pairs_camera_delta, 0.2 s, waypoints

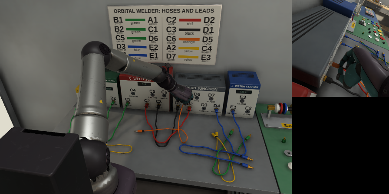R 194 25 1209, 12 64 76, 97 7 -21, 0, tips 16 38 106, 19 53 109, 7 44 64, -10 43 57, -22 41 51. Base. Camera 761, -5 -85 -53

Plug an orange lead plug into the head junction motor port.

position x=+0 y=-2 z=+0 rotation rx=+0.1 ry=-0.1 rz=-0.1 grip=+5 thumb thumb_x=+2 thumb_y=-7 thumb_z=+1 index index_x=-1 index_y=+9 index_z=-2 middle middle_x=-1 middle_y=-1 middle_z=+7 ring ring_x=+0 ring_y=-3 ring_z=+7 little little_x=+1 little_y=-3 little_z=+9
